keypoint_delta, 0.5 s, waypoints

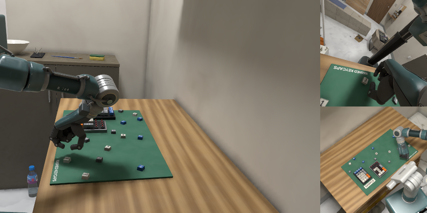R -242 425 785, 0 100 0, -99 0 15, 8, tips 17 31 106, 18 64 108, 6 44 74, -10 40 66, -21 39 60. Base. Camera 463, 3 32 95, 100 -9 0

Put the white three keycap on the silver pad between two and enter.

R501529490503500499494500496i500500501m500500500r500500499l500500500 B500500500
